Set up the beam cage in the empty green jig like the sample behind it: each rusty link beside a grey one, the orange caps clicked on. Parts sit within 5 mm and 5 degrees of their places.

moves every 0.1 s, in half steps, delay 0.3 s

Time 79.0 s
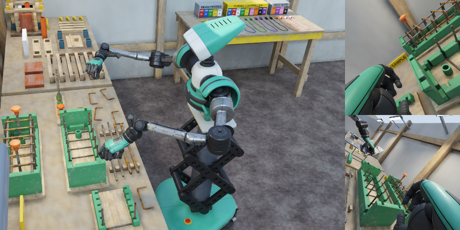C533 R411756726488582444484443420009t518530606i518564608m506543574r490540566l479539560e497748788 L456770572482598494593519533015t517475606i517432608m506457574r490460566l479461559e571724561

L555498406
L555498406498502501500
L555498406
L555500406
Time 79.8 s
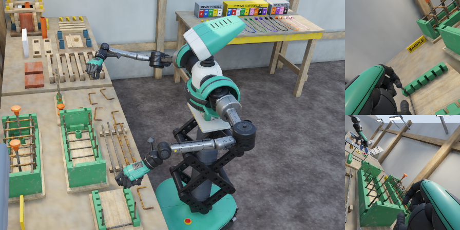C533 R412756726488582444484443420009t518530606i518564608m506543574r490540566l479539560e497748788 L479770535482598494593519532015t517475606i517432608m506457574r490460566l479461559e591719563

L514530478
L504530494
L500520500
hold
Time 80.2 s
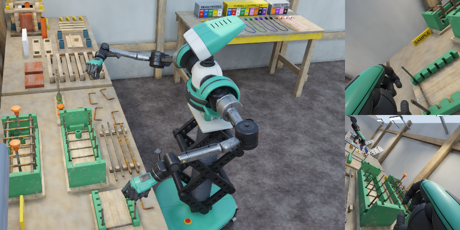C533 R412756726488582444484443420009t518530606i518564608m506543574r490540566l479539560e497748788 L485774523482598494593519532015t517475606i517432608m506457574r490460566l479461559e594718564

hold
L501498502
L501500502t500497500i500503500
L499512504500502500500t501495500i501505500
L500524506i501505500
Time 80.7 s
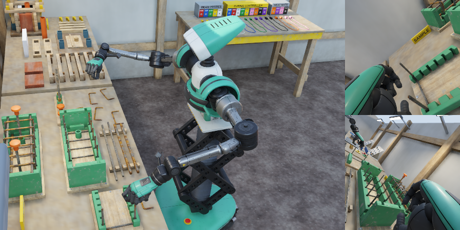C533 R411756726488582444484443420009t518530606i518564608m506543574r490540566l479539560e497748788 L486777523482598493593519532015t517475606i517432608m506457574r490460566l479461559e593718564

L499528504i500505500
L501528502t500498500i500505500
L500526500i500505500
L500520500t500498500i501505500
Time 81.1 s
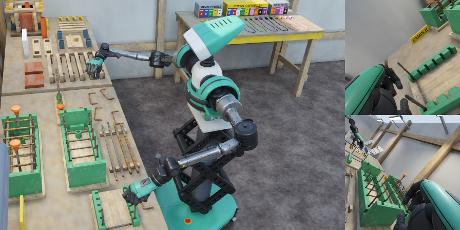C533 R412756726488582444484443420009t518530606i518564608m506543574r490540566l479539560e497748788 L486780524482598494593519531009t518471606i518436608m506457574r490460566l479461559e593718564

L500510500t500497500i501505500
Lt500496500i501505500
Lt500496500i500505499
Lt500496500i500500499
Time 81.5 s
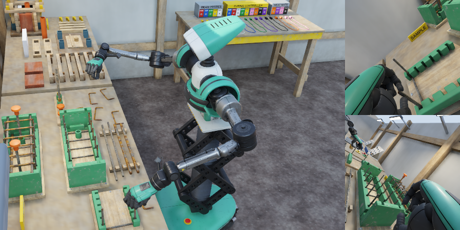C533 R412756726488582444484443420009t518530606i518564608m506543574r490540566l479539560e497748788 L485785524482598494593519531004t518468606i518442608m506457574r490460566l479461559e592719563

Lt501497498i501505497
Lt502489493i503513492m500500498r500500497l500499498
Lt502482488i504520486m500500497l501500497
Lt503479486i505520485m500500497r500500497l501500497
Lt503478486i505521485m500500497r500500497l501500498
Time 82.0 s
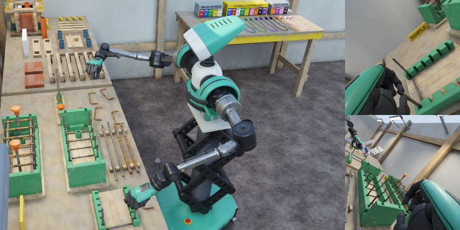C533 R412756726488582444484443420009t518530606i518564608m506543574r490540566l479539560e497748788 L485785524482598494593519531000t518465606i519445608m506457574r490460566l479461559e592719563

L500498500501500502500t503478485m500500497r500500497l500500498
Lm500500497r500500497l500500498
L500500500m500500497r500500497l500500498
hold
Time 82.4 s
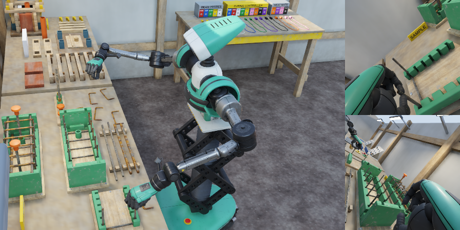C533 R412756726488582444484443420009t518530606i518564608m506543574r490540566l479539560e497748788 L486785524482598494593519531000t518465606i519447608m506457570r490460562l479461556e592719563

Li505520483m500500497r500499498l500499498
hold
L501502502
Lm500499498r499499498l500499499
L500502500
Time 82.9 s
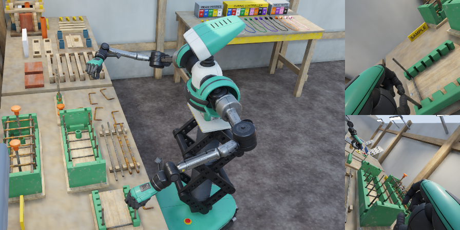C533 R412756726488582444484443420009t518530606i518564608m506543574r490540566l479539560e497748788 L485785524482598494593519531000t518465607i519447608m506457565r490460558l479460553e592719563

hold
Lm500499499r500498499l500499499
Ll502503502
hold
Ll502503503
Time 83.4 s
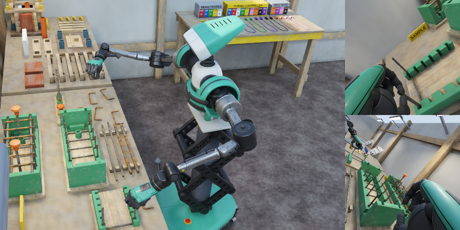C533 R412756726488582444484443420009t518530606i518564608m506543574r490540566l479539560e497748788 L485785524482598494593519531000t518465607i519447608m506456563r490458556l478459551e592719563

hold
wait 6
L500482500
L500462500
L497440499
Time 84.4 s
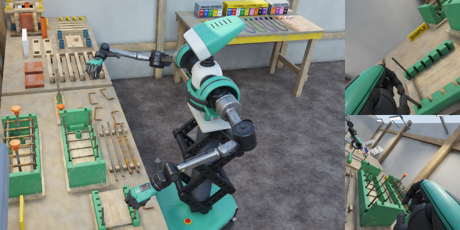C533 R412756726488582444484443420009t518530606i518564608m506543574r490540566l479539560e497748788 L485785524482598494593519531000t518465607i519447608m506455562r490457556l480462554e592719563

L498430501
L499412503e513498502
L497398503e511498503
L490394514
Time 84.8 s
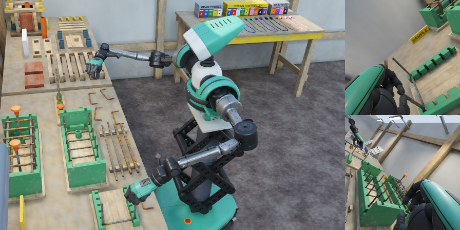C533 R411756726488582444484443420009t518530606i518564608m506543574r490540566l479539560e497748788 L485777524482598494593519531000t518464607i519447608m506455562r490457556l480462554e593718564

L480404530
L466434556
L451458575
L441480589
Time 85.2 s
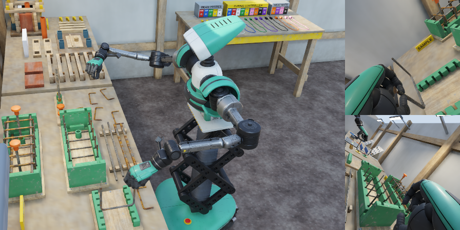C533 R412756726488582444484443420009t518530606i518564608m506543574r490540566l479539560e497748788 L484757526482598494593519531000t518465607i519447608m506455562r490457556l480462554e595717564

L439492594
L439500596
L439500596
L439498596
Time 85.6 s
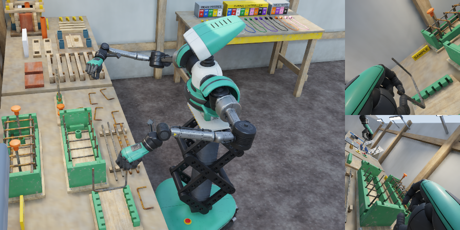C533 R411756726489582444484443420009t518530606i518564608m506543574r490540566l479539560e497748788 L472749544482598494593519531000t518464607i519447608m506455562r490457556l480462554e587718562

L439498596e428506499
L439500596500500500500e421502503
L439498596
L439500596
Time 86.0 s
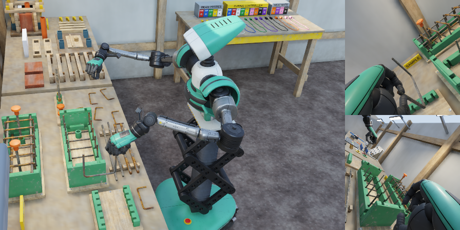C533 R411756726488582444484443420009t518530606i518564608m506543574r490540566l479539560e497748788 L461749562482598494593519531000t518464607i519447608m506455562r490457556l480462554e577720561

L441498594
L448508585
L458522571
L473548547
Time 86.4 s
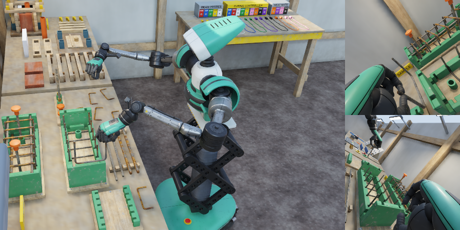C533 R411756726488582444484443420009t518530606i518564608m506543574r490540566l479539560e497748788 L446749584483598494593519531000t518464607i519447609m506455562r490457556l480462554e556722564

L485570524e485516507
L494578508
L501570502
L503554501
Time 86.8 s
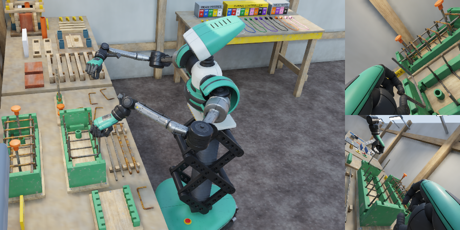C533 R411756726488582444484443420009t518530606i518564608m506543574r490540566l479539560e497748788 L439757595483598494593519531000t518464607i519447609m506455562r490457556l480462554e547724567

L503534501
L500516500
hold
hold
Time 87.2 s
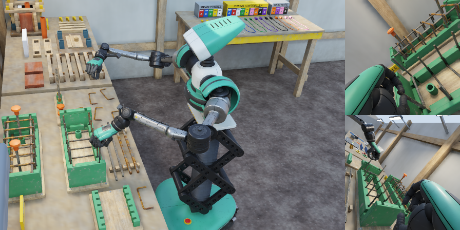C533 R411756726488582444484443420009t518530606i518564608m506543574r490540566l479539560e497748788 L439770595482598494593519531000t518464607i519447608m506455562r490457556l480462554e547728567

hold
hold
hold
L502496499
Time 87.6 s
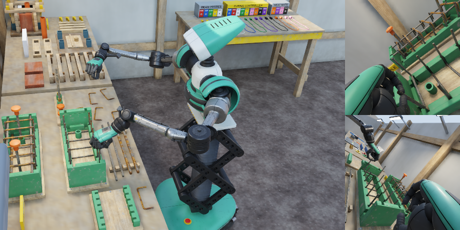C533 R411756726488582444484443420009t518530606i518564608m506543574r490540566l479539560e497748788 L439772595482598494593519531000t518464607i519447608m506455562r490457556l480462554e547729567

hold
L500496500
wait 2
L500506500499500498500
L498512501501502497500
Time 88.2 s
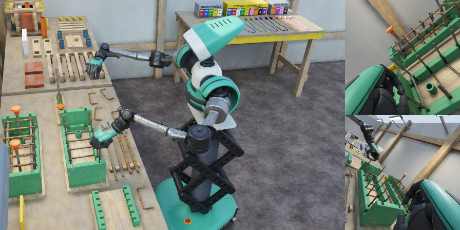C533 R411756726488582444484443420009t518530606i518564608m506543574r490540566l479539560e497748788 L439771595482598494593519531000t518464607i519447608m506455562r490457556l480462554e547729567

L498518501
L498518501500502500500
L501522502
L501526502
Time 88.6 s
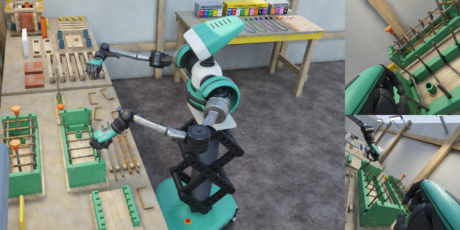C533 R411756726488582444484443420009t518530606i518564608m506543574r490540566l479539560e497748788 L438773595484598494593518531000t518464607i519447609m506455562r490457556l480462554e547729567

L501532502
L500534500
L502532499
L502524499
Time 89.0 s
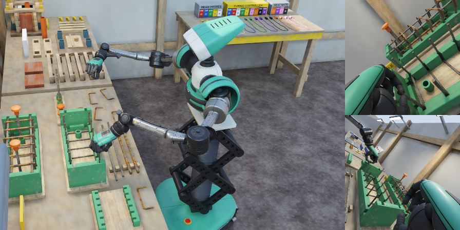C533 R411756726488582444484443420009t518530606i518564608m506543574r490540566l479539560e497748788 L438778595484599494594517530000t518464607i519447609m506455562r490457556l480462554e546731568

L502514499
L500504500
hold
hold
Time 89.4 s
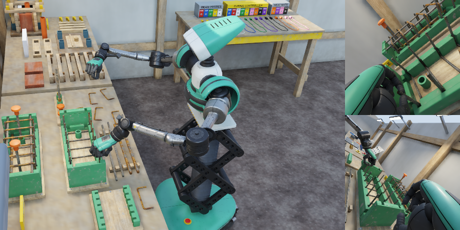C533 R411756726488582444484443420009t518530606i518564608m506543574r490540566l479539560e497748788 L438784595484599494594517530000t518464607i519447608m506455562r490457556l480462554e546734568

Lt502483489i503516488l499500500
Lt501494497i501506497l499500500
Lt500501500i499500500l501500500
Lt500502500i500499500l501500500
Lt500502500i500498500
Lt500502500i500498500
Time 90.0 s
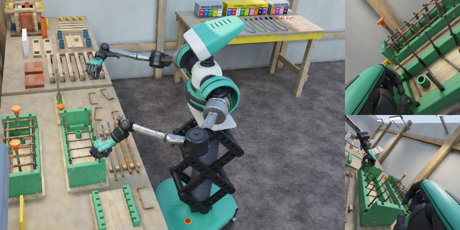C533 R411756726488582444484443420009t518530606i518564608m506543574r490540566l479539560e497748788 L438785595484598494594517530000t518465607i519447609m506455562r490457556l478462554e546734568

Lt500505500i499493499m500501502r500501501l500500501
Lt499509500i498488499m500501506r500501502l500499503
Lt499508501i498488499m500500507r500502506l500500503
Lt499503500i499493500m500500506r500501504
Lt500500499m500500506l501500502
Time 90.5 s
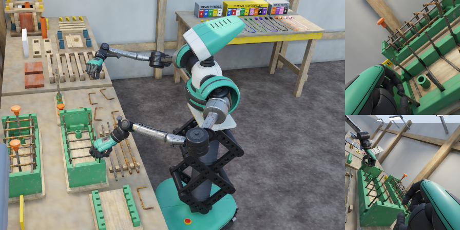C533 R411756726488582444484443420009t518530606i518564608m506543574r490540566l479539560e497748788 L438785595483598494594518530007t518470607i518441608m506456564r490458557l479462554e546734568

Lr500500502
hold
Lm500500501r500500502l500499501
L500496500r500500502
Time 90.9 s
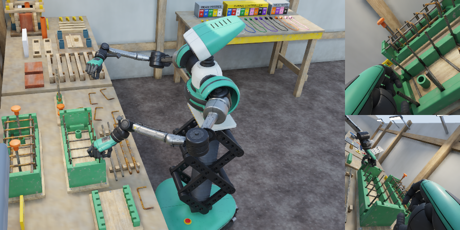C533 R411756726488582444484443420009t518530606i518564608m506543574r490540566l479539560e497748788 L438785595483598494594518530016t517475607i517431608m506456571r490459561l479462557e546734568

L500480500r500500502l500499501
L503460501r500500502
L512450504e506476494
L522450508r500501501
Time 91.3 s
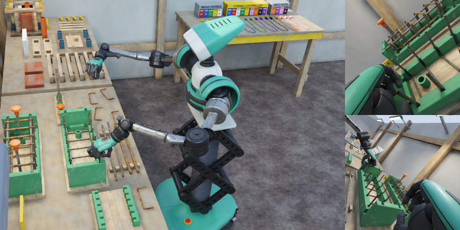C533 R411756726488582444484443420009t518530606i518564608m506543574r490540566l479539560e497748788 L438784595484598494594517530016t517475606i517431608m506456574r490459564l479461559e546734568

L523460507
L518476504
L509488503
hold
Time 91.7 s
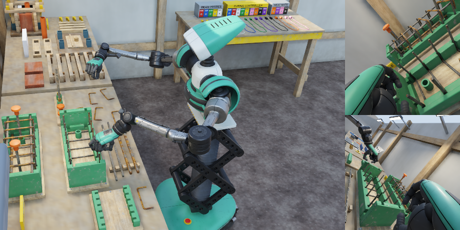C533 R411756726488582444484443420009t518530606i518564608m506543574r490540566l479539560e497748788 L441775596483598494594518530016t517475606i517431608m506456574r490460566l479461559e548730567

hold
hold
Lt500500501i500499502m500500501
Lt501505509i500491510m499499512
Lt500518517i501478517m498487535
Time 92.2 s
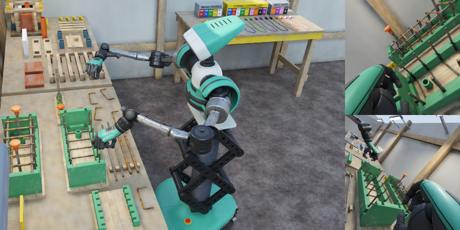C533 R411756726488582444484443420009t518530606i518564608m506543574r490540566l479539560e497748788 L443772597483598494594518530016t517475606i517431608m506456574r490460566l479461559e550729566

Lt499530515i504469513m499456547
Lt500529507i506478505m501443536
Lt498519500i506490499m502453514
Lt498509499i503495499m502476502
Lm500491499
